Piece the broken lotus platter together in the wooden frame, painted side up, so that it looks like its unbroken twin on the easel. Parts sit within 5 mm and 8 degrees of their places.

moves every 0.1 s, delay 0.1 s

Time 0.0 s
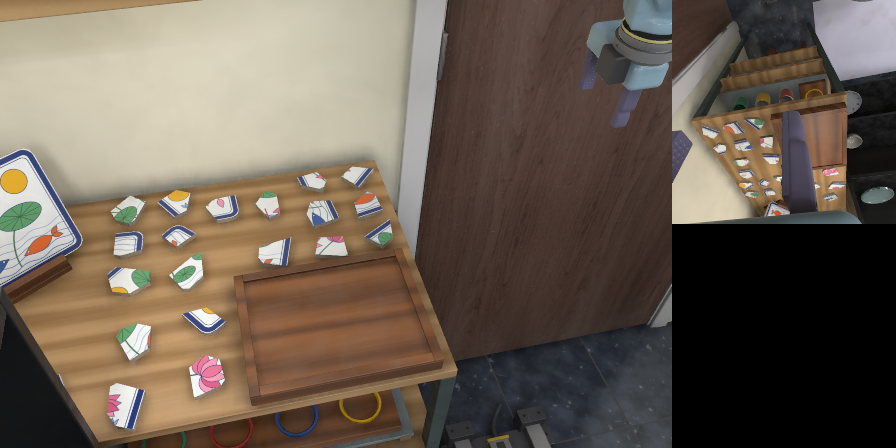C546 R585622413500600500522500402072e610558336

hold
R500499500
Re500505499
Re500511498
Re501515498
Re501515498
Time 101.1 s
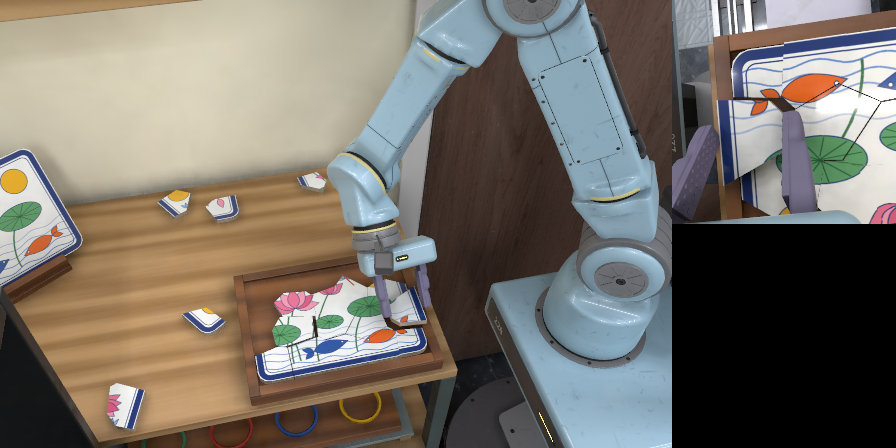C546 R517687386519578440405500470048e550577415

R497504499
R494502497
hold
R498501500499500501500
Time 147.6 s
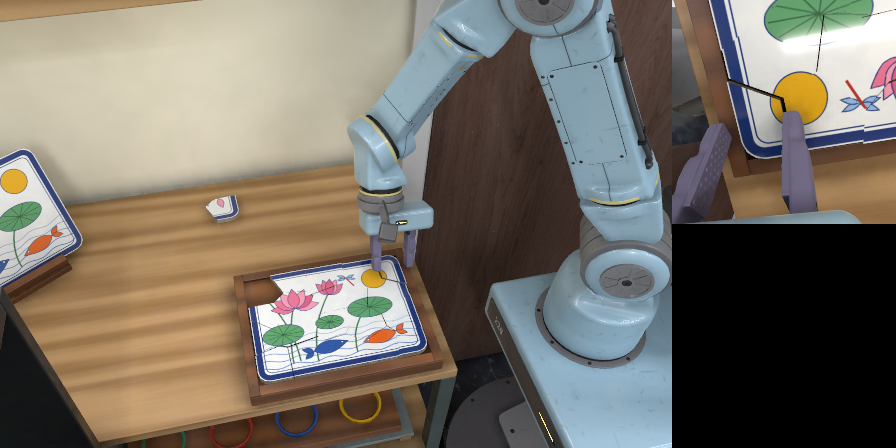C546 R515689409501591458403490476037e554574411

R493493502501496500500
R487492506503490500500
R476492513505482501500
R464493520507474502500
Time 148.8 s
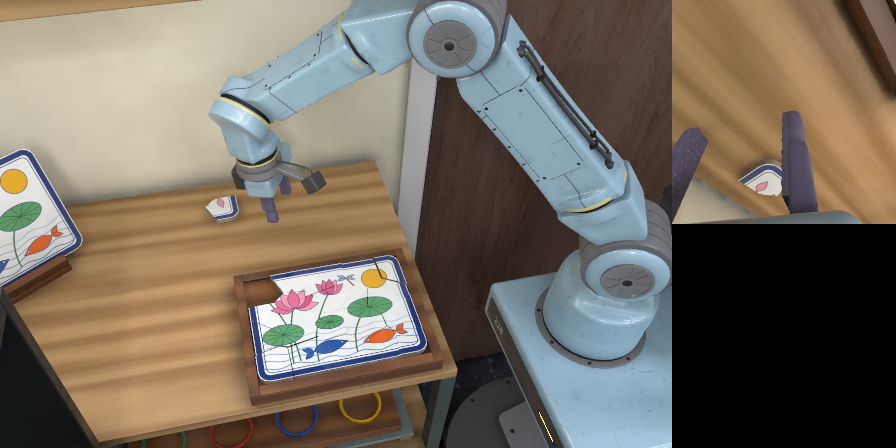C546 R470684433512599495484497401059e531591416

R463513521501473508500
R474517514500481506500
R485516507500489504500
R495512503500496502500
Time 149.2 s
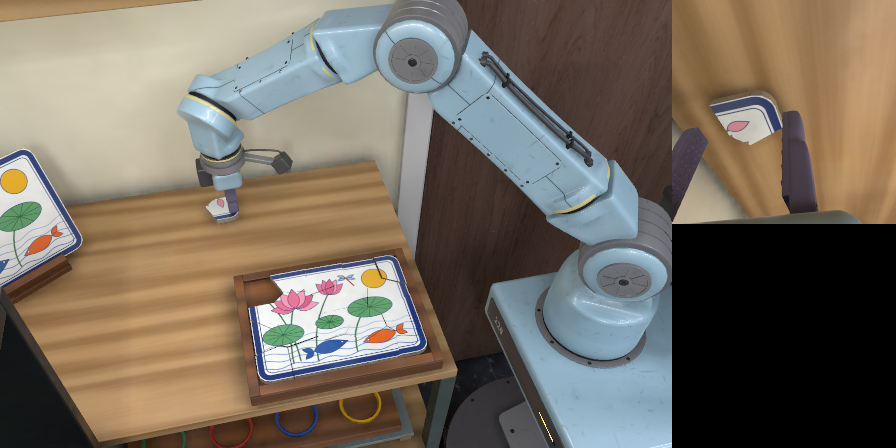C546 R454689441502600500525499403059e523601423

R499507500
hold
hold
hold
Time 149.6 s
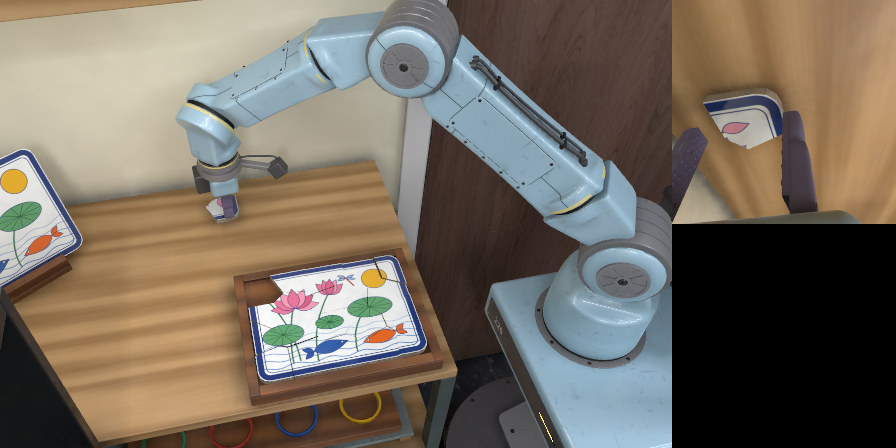C546 R452693442500600500529500404059e522603424

R501504500
R501508500
R500509500
R500507500500500501500
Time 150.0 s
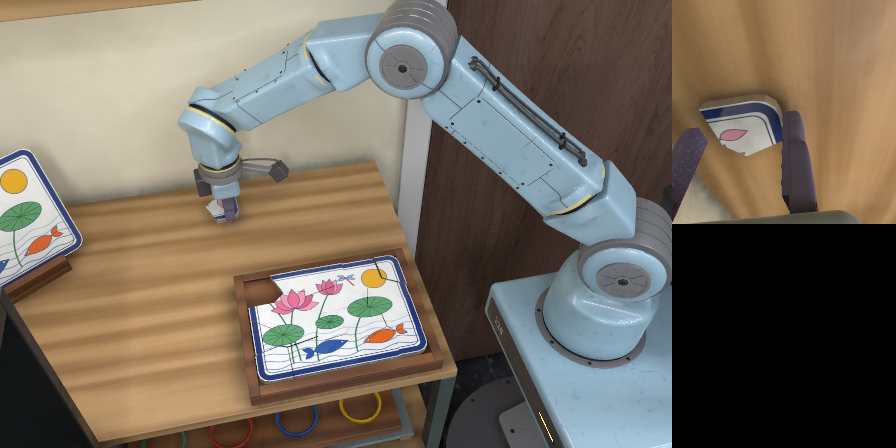C546 R453695442500600500529500404059e521603425

hold
R500501500500500500489
hold
hold
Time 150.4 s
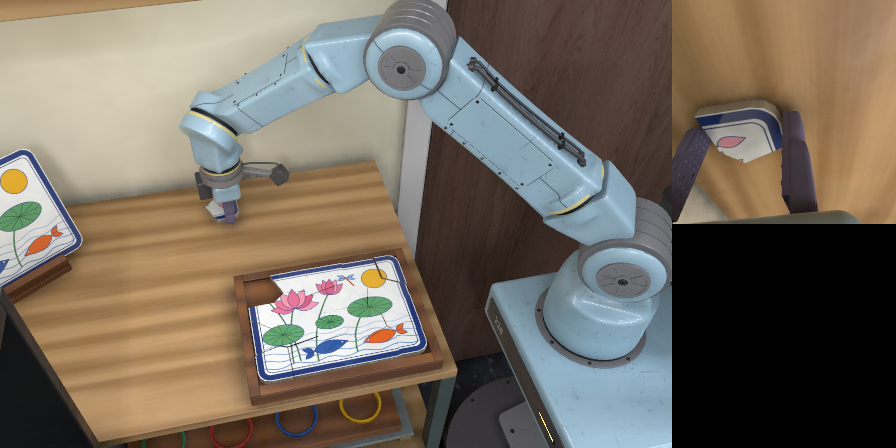C546 R453696442500600500529500404052e521604425

hold
R500499500
R500493500500500500494
R500486500
R501478499500503500500
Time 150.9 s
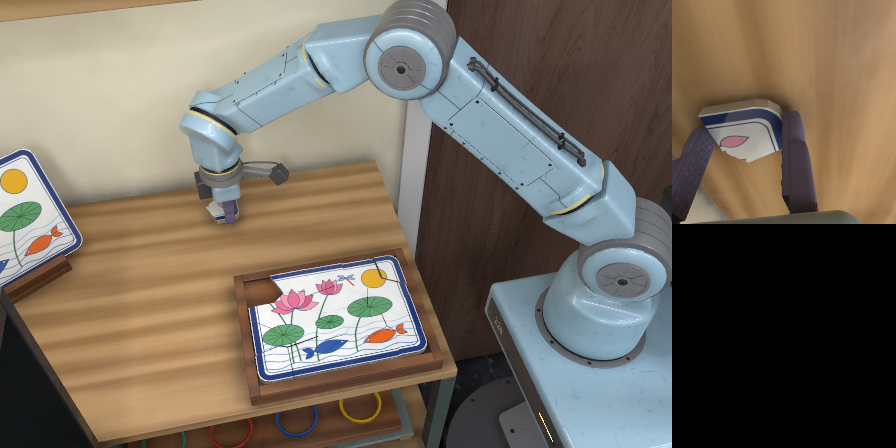C546 R453695442500600500529500404052e521604425

R501474497500507500500
R503479493500517500500
R504487489500528500500
R506494484500538500500
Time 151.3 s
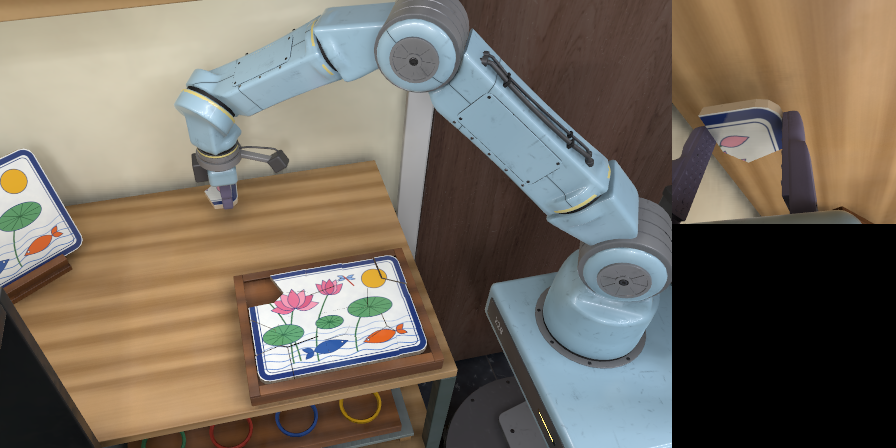C546 R453686441499600500515500401052e524599422

R506497482500544499500
R507500481500546499500
R507501482501547500500
R507499482501547500500
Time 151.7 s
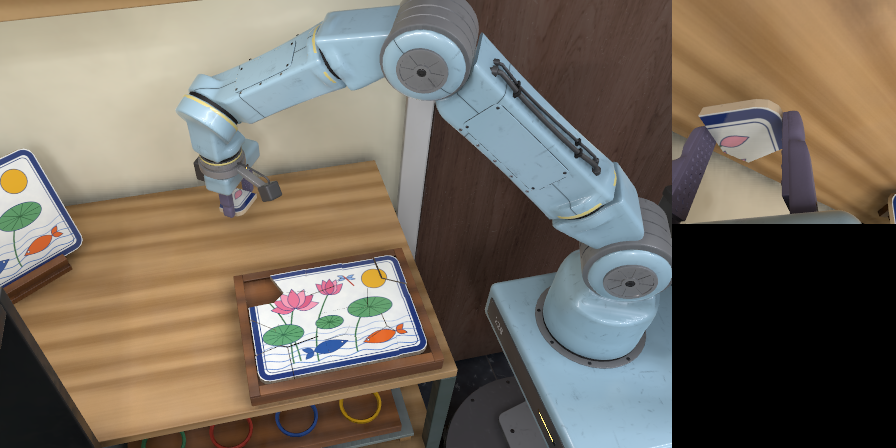C546 R456684433500600500454500411052e525595412

R507499481500547500500
R506500482500546500500
R507500482500547500500
R507500481500547500500e503497479
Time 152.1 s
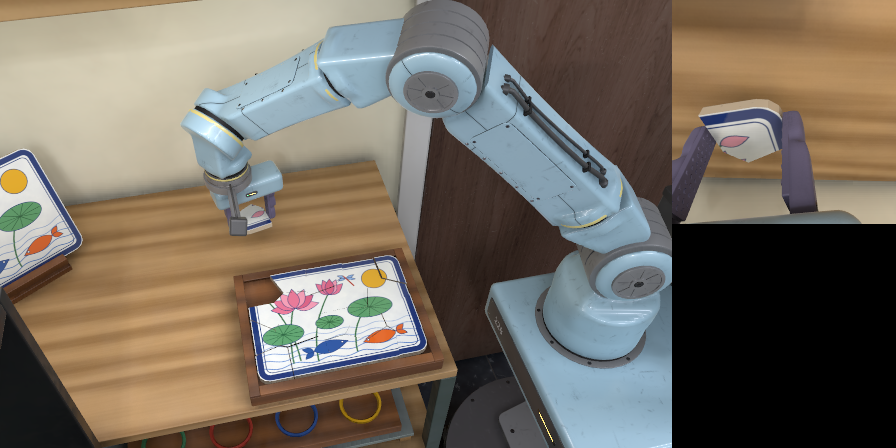C546 R459684425500600500407500463052e526593401

R507500481499547500500e503498478
R507500482499547500500e503499475
R507500481500547500500
R507500482500547500500
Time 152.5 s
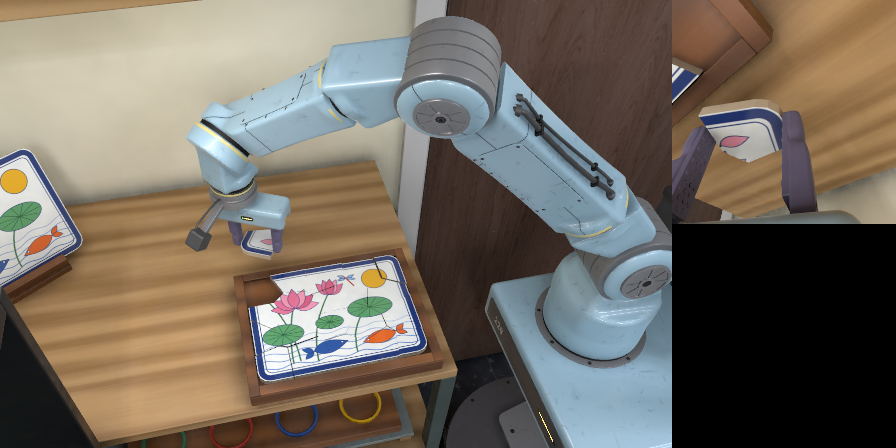C546 R462684417500600499406500533052e527592390

R507500482500546500500
R506502483500543500500
R505505485500537500500
R504507490500527500500
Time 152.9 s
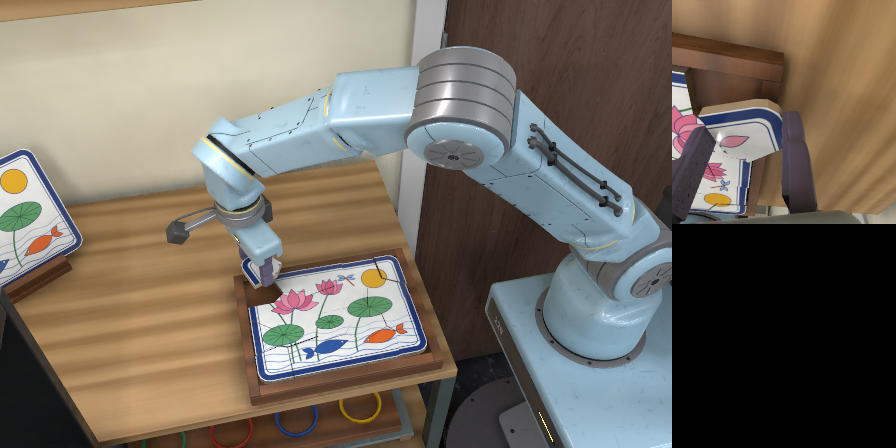C546 R465684409500600500449500586052e529593378

R503506494500517500500
R502504497500508500500
hold
hold
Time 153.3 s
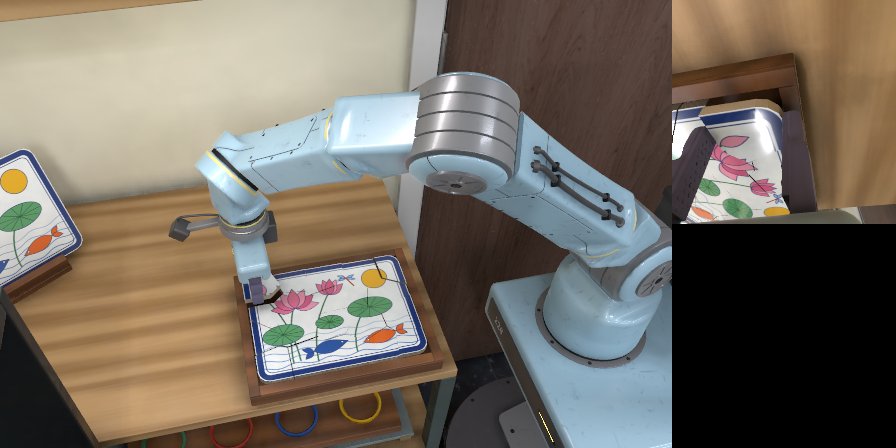C546 R466687406500600500476500597052e529595373

R500499500500500500500
hold
R500500500
R500501500
R500503500
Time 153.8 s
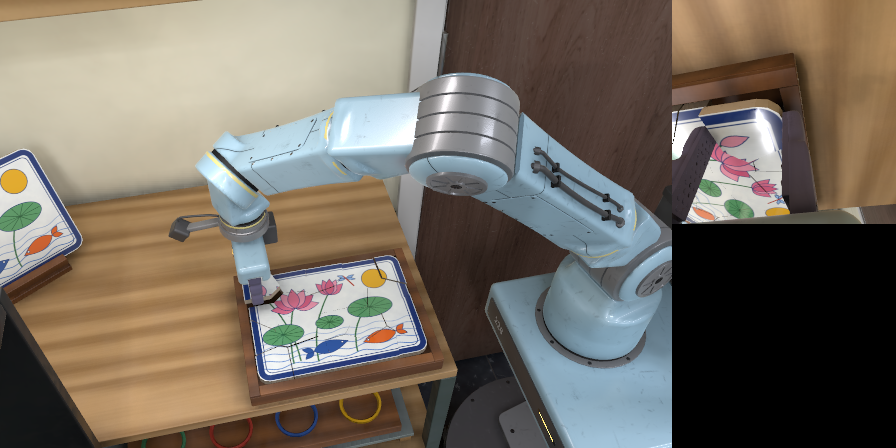C546 R466687406499600500476500597052e529595372

R500504500499500499500
R500505500
R502504499500500500500
R504502498
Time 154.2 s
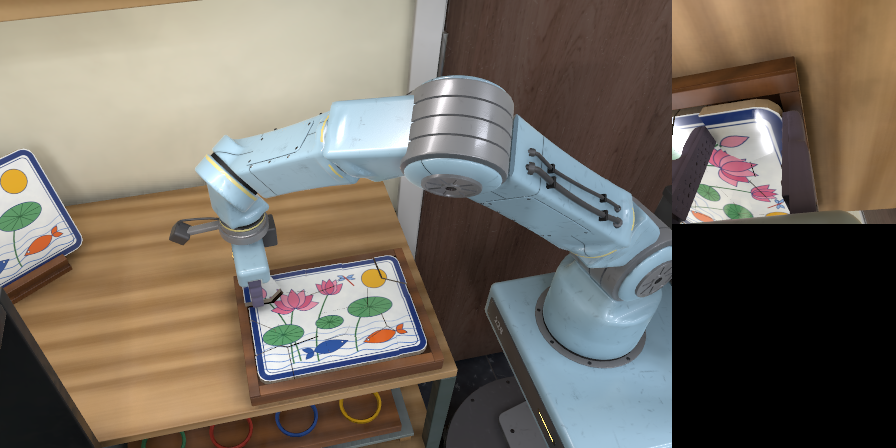C546 R466689406500600499476501597052e527596373

R504501499
R502502500
R500504500497500499500
R500504499494500498500
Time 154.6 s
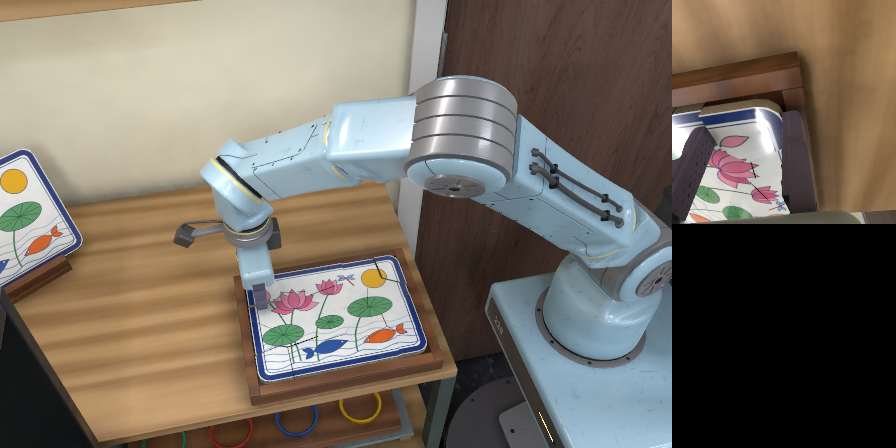C546 R467690405500600499476501597052e528596372

R500503500495501499500
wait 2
R500500500500500500510
R500500500500500500503
hold
R500498500
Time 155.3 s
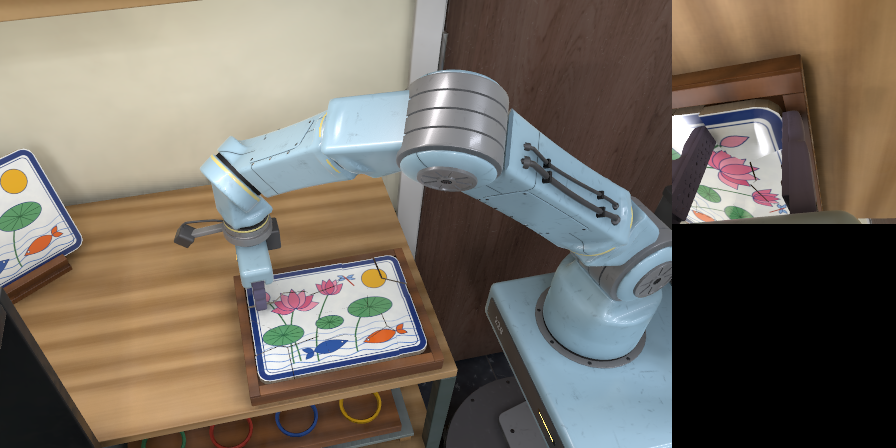C546 R467691405501600494476507597052e527596375

R500494500500500500520
R500484500502500500500
R500474500503500501500
R500462500504500502500
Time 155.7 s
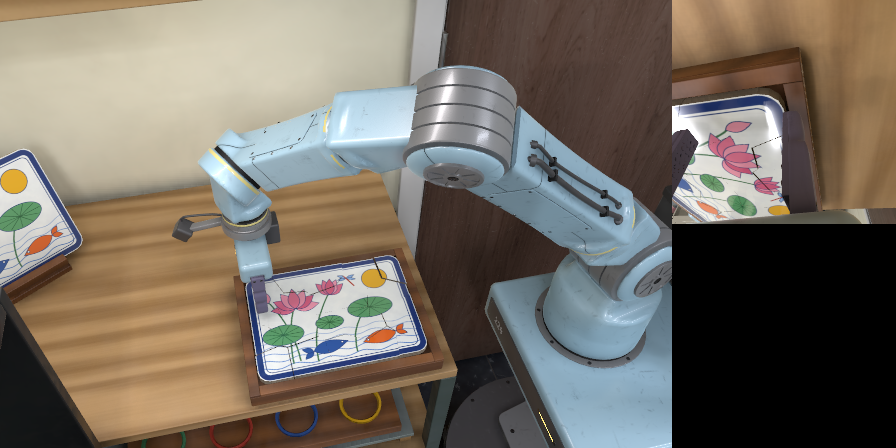C546 R467686405501600495476505597072e528595375

R500454500504500501500
R500459500
R499469500
R500484501
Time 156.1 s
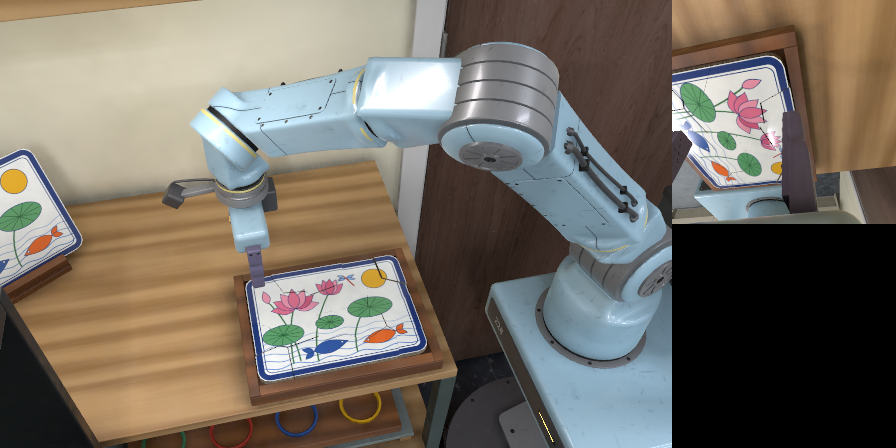C546 R467668405500600499476501597072e536588374

hold
R500500500
hold
hold
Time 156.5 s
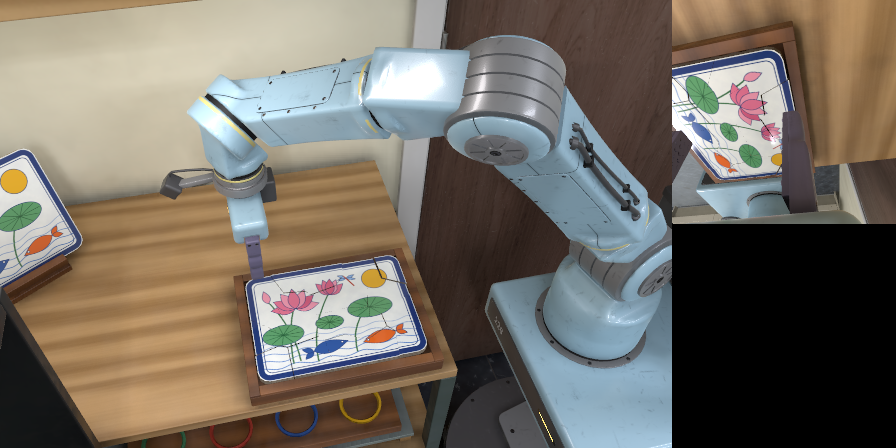C546 R467666405500600499476501597072e537587374

hold
hold
hold
hold
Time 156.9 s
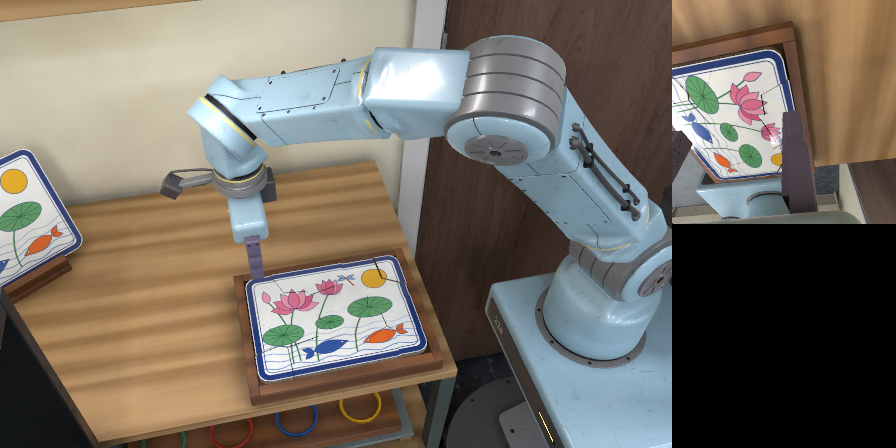C546 R467666405500600499476501597072e537587374

hold
hold
hold
hold
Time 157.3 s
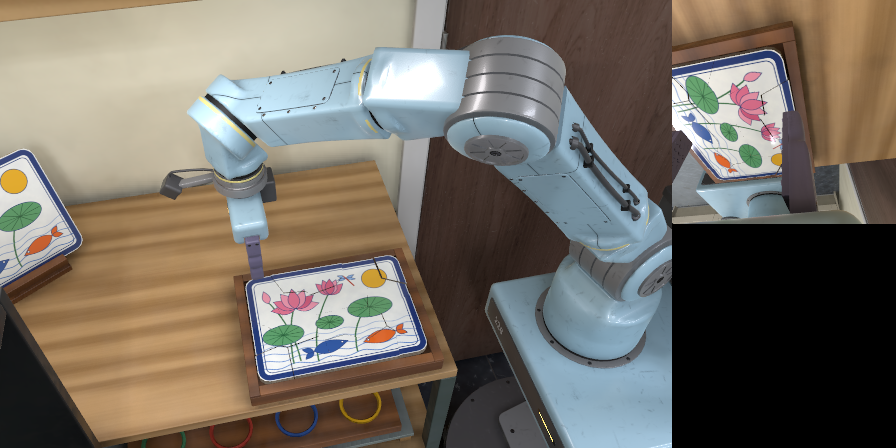C546 R467666405500600499476501597072e537587374

done
